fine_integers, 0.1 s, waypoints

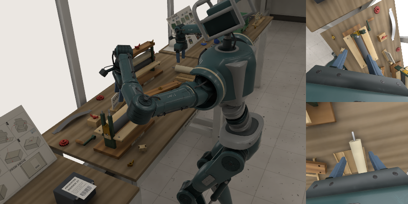R 528 -557 104, 0 0 -100, 1 -100 0, 68. L 395 318 307, 24 0 -97, 75 -64 19, 58. Base. Camera -381 1271 986, 46 -73 -51, -86 -51 -5
52827,-55735,10396,31396,99,-51,6839,39465,31774,30686,27300,12817,3326,5785,0,0,0

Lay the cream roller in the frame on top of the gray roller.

49104,-55850,8670,31405,72,111,6839,39513,31811,30696,27301,12816,3325,5785,-32,-5,2
